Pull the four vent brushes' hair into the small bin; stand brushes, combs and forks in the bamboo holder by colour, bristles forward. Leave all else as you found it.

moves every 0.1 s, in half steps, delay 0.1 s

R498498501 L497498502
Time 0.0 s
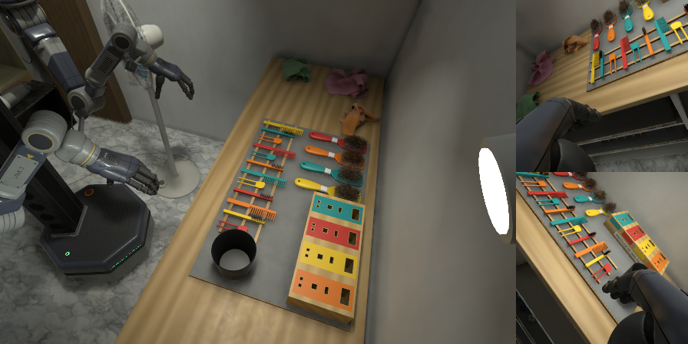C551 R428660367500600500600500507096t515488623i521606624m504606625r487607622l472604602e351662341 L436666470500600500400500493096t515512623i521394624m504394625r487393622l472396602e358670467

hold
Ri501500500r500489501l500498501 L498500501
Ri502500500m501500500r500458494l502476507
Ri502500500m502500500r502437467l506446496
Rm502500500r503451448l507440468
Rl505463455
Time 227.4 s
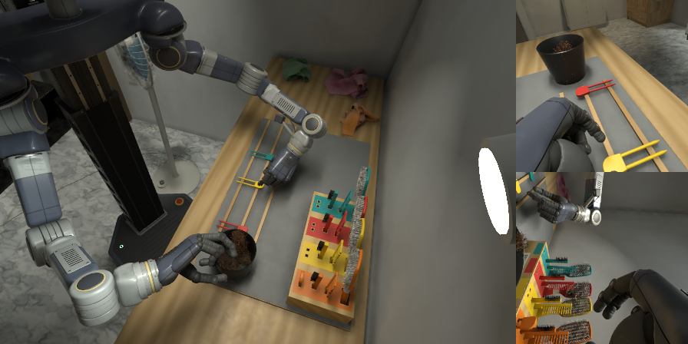C551 R494650309587547490529465589035t515522624i523571625m506571625r490541566l479539560e388667328 L517695402453587516536502593023t515479624i515426625m507456574r490460566l479461560e504650476

hold
L499500503500500500500
L496508512
L492518521
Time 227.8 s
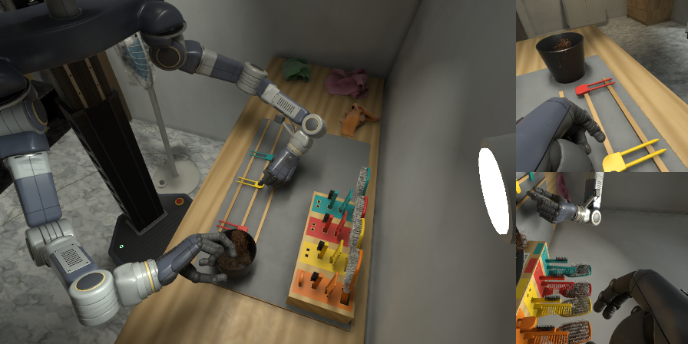C551 R494650309588547490529465589035t515522624i523571625m506571625r490541566l479539560e388667328 L517695403453587517536501593023t515479624i515426625m507456574r490460566l479461560e504650477

L493522526
L493522526500502500500e493504512
L493520519
L495516510
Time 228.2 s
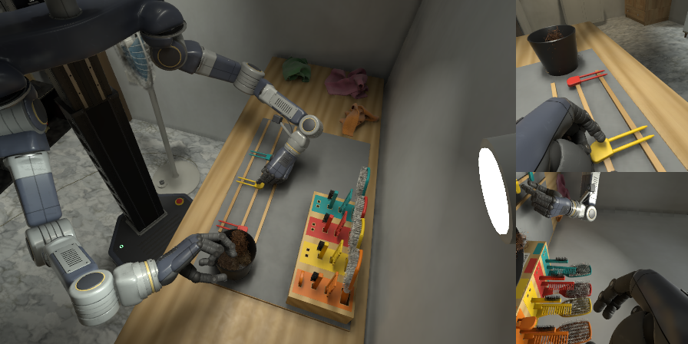C551 R494650309588547490529465589035t515522624i523571625m506571625r490541566l479539560e388667328 L515700408453587517536502593023t515479624i515426625m507456574r490460566l479461560e502652480

L499514506
L499510503
L500506500
L503504498
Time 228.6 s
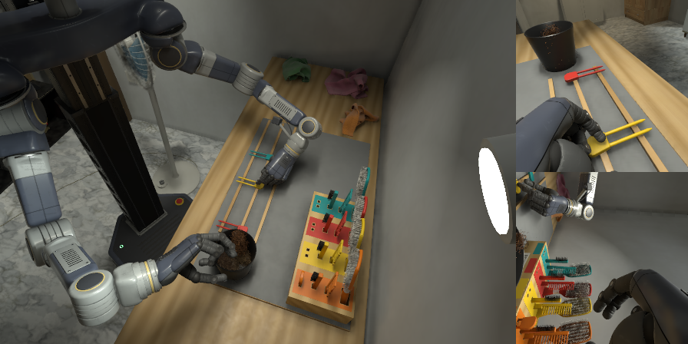C551 R493650309588547490529465589035t515522624i523571625m506571625r490541566l479539560e388667328 L516702409453587516536502593023t515479624i515427625m507456574r490460566l479461560e501653480

L506504498
L509504499
L508504497
L506504498
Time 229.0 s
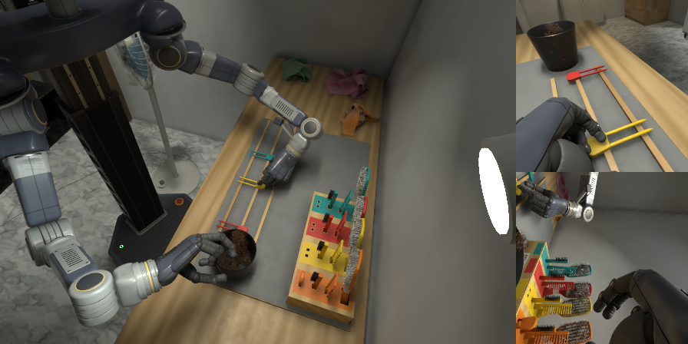C551 R494650309588547490529465589035t515522624i523571625m506571625r490541566l479539560e389667328 L517702408453587516537502593023t515479624i515427625m507456574r490460566l479461560e502652478

L502498496
L496494490
L495492477
L495496470
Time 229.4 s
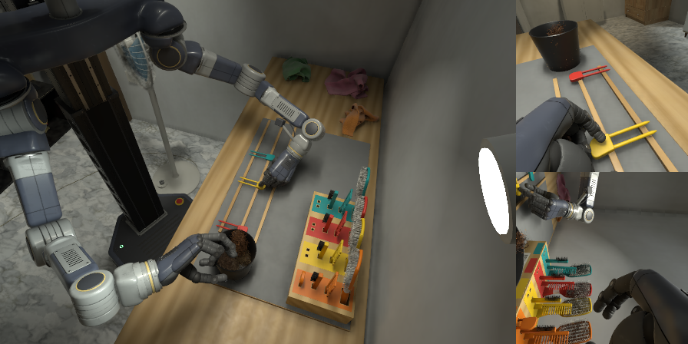C551 R494650309587547490529465589035t515522624i523571625m506571625r490541566l479539560e389667328 L518702405453587517536502593023t515479624i515427625m507456574r490460566l479461560e503652477

L494504475
L495512484
L498516494
L499514498
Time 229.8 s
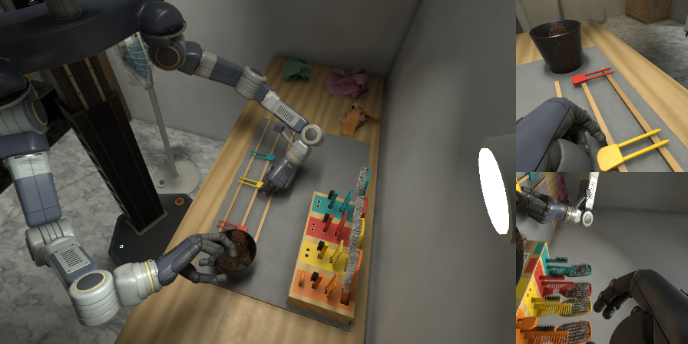C551 R494650309588547490529465589035t515522624i523571625m506571625r490541566l479539560e388667328 L517704401453587517536501593023t515479624i515427625m507456574r490460566l479461560e504653473

L498508501
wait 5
L497498499
hold
L497500499
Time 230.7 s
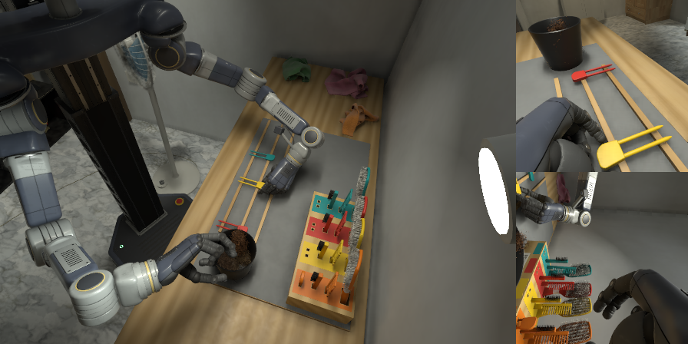C551 R494650309588547490529465589035t515522624i523571625m506571625r490541566l479539560e388667328 L517705401453587517536501593023t515479624i515427625m507456574r490460566l479461560e504653473

hold
hold
L495496503
hold
L495498503
